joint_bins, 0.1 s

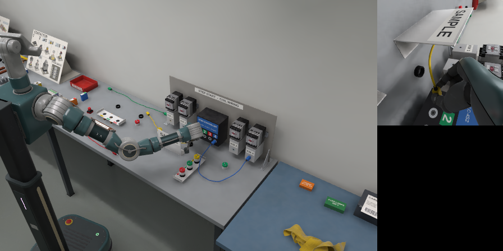R joints 22 48 26 51 77 -83 -140, 524 -596 76, 66 -22 -72, 22 97 -9, 3, tips 16 34 124, 16 59 125, 7 45 63, -10 43 56, -22 42 50. Torso joints 723. Base. Camera -797 -1188 1255, 72 34 -61, 42 -91 -2

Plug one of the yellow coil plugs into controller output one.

130 128 127 127 128 128 128 1 128 128 128 128 128 128 128 128 128 128 128 128 128 128 128 128 128 128 128
